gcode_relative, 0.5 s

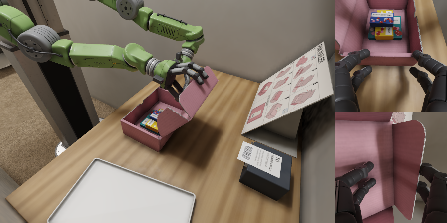R 713 23 1004, 99 0 -15, 15 0 99, 64, tips 18 -39 147, 18 41 147, -18 41 147, -18 -39 148. L 563 139 876, 1 -73 -68, -100 0 -1, 76, tips 18 46 146, 18 -46 146, -18 -46 147, -18 46 147. Base. Camera 854 -410 1318, -36 64 -68, 86 51 3

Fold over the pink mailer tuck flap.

T1 G91 G1 X-25.5 Y-0.4 Z-22.0 A0.0 B0.0 C0.0 S46.0
T1 M100 (thumb) 0.0 1.1 -0.6
T1 M100 (index) 0.0 -2.3 0.1
T1 M100 (middle) 0.0 -2.3 -0.9
T2 G91 G1 X0.0 Y0.0 Z0.0 A0.0 B0.0 C0.0 S80.8
T2 M100 (thumb) -0.5 1.0 0.1
